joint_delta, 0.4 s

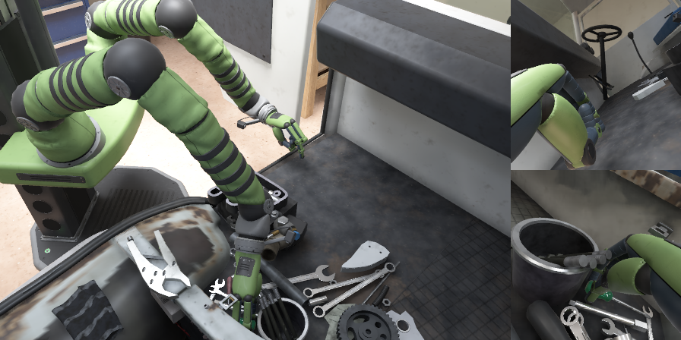R joints 13 48 -11 99 93 -60 -23, 583 -580 16, 7 -27 -96, -27 -93 24, 14, tips 16 40 145, 23 70 144, 5 69 142. L joints -47 81 -47 106 -14 -84 29, 696 -82 65, 57 -51 -64, -45 46 -77, 0, tips 22 -47 91, 15 -41 144, 6 -33 81. Torso joints 326. Camera 612 -1008 868, -4 73 -69, 100 6 1

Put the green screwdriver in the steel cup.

R499509504479528476458486t499515497i499490498m501491497 Lt500500500i500500500m500500500
